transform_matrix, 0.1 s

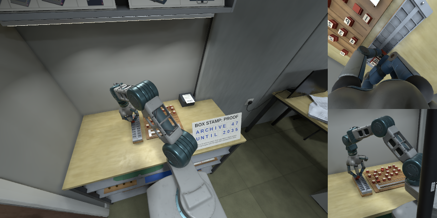R 613 234 81, 0 -13 -99, 6 99 -13, 13, tips 0 -16 158, -23 0 97, 0 16 158, 15 0 129. Base. Camera 19 144 752, 68 -17 -71, -24 -97 0
matrix: -0.998 0.062 0.002 0.613 0.061 0.990 -0.125 0.234 -0.010 -0.125 -0.992 0.081; gripper: 0.013; thumb: 0.000 -0.016 0.158; index: -0.023 0.000 0.097; middle: 0.000 0.016 0.158; ring: 0.015 0.000 0.129
base: 0.000 0.000 0.000

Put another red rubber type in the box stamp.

matrix: -1.000 -0.001 0.000 0.611 -0.001 0.992 -0.127 0.236 0.000 -0.127 -0.992 0.079; gripper: 0.000; thumb: 0.000 -0.011 0.155; index: -0.023 0.000 0.098; middle: 0.000 0.007 0.153; ring: 0.018 0.000 0.125
